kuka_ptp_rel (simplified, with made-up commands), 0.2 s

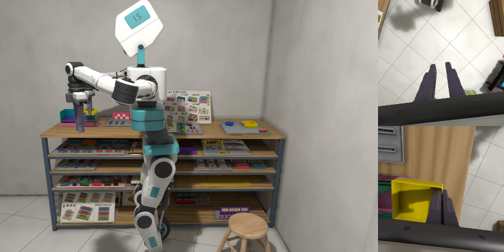R joints 90 76 -92 91 -90 89 26, 436 -483 142, -1 0 -100, 20 98 0, 2. L joints 102 76 -85 123 -78 102 -103, 350 331 240, 0 0 -100, -48 88 0, 22. Torso joints 385. Base. Camera 106 1538 565, -20 -95 -26, -98 20 2

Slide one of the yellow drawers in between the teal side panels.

R: PTP_REL {A1 -3.60, A2 -4.56, A3 -1.51, A4 -5.76, A5 -0.63, A6 -5.38, A7 -1.47}
R: GRIP(0.4)
